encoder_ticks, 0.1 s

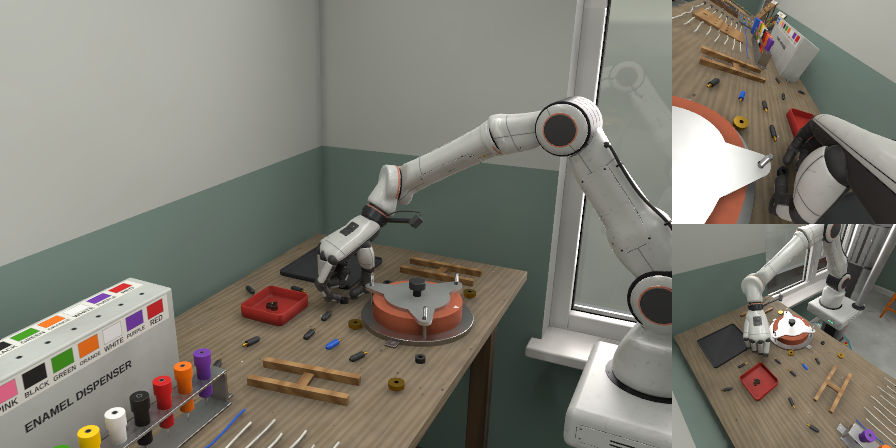R joints 6 30 90 32 60 -108, 702 72 5, 2 5 -100, 54 84 6, 10, tips 24 44 155, 25 89 157, 9 62 105, -14 57 94, -31 55 85. Torso joints 353. Base. Camera 41 1217 648, 48 -81 -33, -86 -51 -1
2121,2388,3074,2414,2732,816,10,24,44,155,25,89,157,9,62,105,-14,57,94,-31,55,85,353,0,0,2048

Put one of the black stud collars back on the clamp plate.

2122,2387,3077,2419,2729,812,10,24,44,155,24,89,157,9,62,104,-14,58,93,-30,55,85,353,0,0,2048
